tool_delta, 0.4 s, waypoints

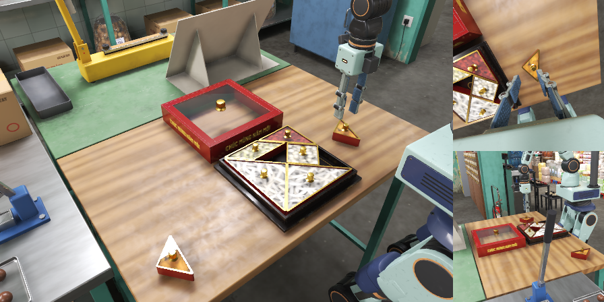R 322 545 826, 0 100 -1, 87 0 49, 44. Camera 656, -1 64 77, 100 2 0

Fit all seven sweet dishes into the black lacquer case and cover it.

R503516525499500502500
